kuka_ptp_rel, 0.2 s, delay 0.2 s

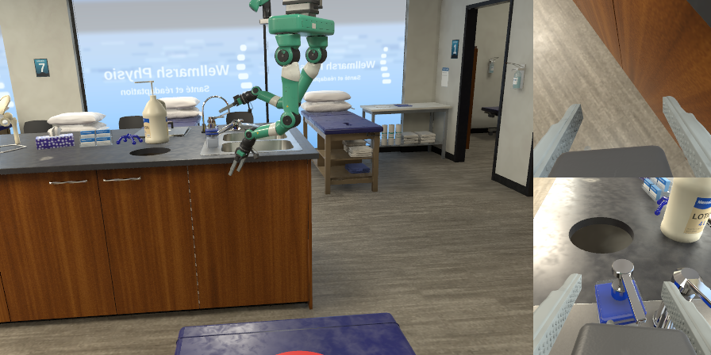R joints -1 23 89 25 -52 -25, 584 -112 491, 84 34 -42, 38 -93 0, 80. L joints 0 -8 86 0 -49 0, 329 200 199, 48 0 -88, 0 -100 0, 80. Torso joints 588. Base. Camera -870 2184 793, 44 -86 -27, -90 -44 -4

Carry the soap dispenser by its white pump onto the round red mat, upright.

R: PTP_REL {A1 -0.78, A2 6.80, A3 -13.53, A4 0.60, A5 3.58, A6 -2.27}
